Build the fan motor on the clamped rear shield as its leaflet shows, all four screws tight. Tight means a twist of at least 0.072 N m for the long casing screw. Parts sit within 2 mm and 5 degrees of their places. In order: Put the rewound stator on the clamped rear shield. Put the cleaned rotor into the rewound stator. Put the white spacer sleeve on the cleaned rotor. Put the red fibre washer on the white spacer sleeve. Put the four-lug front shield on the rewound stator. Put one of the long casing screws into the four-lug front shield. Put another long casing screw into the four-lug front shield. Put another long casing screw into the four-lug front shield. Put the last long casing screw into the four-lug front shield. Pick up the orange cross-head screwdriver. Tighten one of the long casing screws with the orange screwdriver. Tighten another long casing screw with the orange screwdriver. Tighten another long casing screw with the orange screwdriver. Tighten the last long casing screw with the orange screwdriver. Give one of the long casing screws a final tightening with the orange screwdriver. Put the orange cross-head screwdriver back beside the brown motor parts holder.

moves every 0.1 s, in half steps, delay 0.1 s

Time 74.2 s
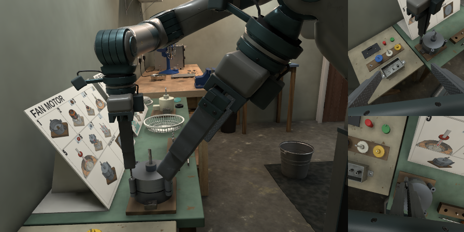C518 R469570385500600499490501600008e492493467 L501542341449582527548500588128e593545303

R501512501
R501512501
R503512503
R503512503
R503512503
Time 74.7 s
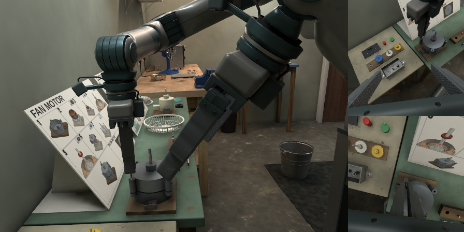C518 R469573385500600499490501599008e493495466 L501542341449582527548500588128e593545303

R501512501
R501512501
R501512501
R503514503
R503512503
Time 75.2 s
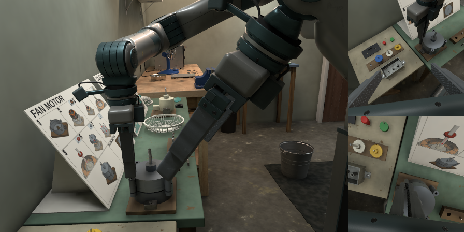C518 R469576385500600499490501600008e494496466 L501542341449582527548500588128e593545303

R503510503
hold
hold
R501500501500500500514
R501496501500500500509
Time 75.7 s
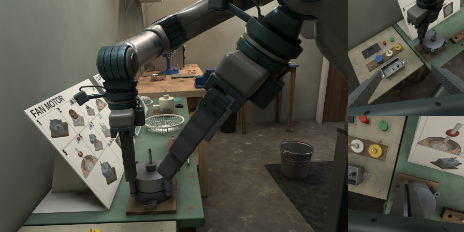C518 R469578385500600499490501599008e494497466 L501542341449582527548500588128e593545303

R501488501
R501478504
R502466509
R506458516
R511456536
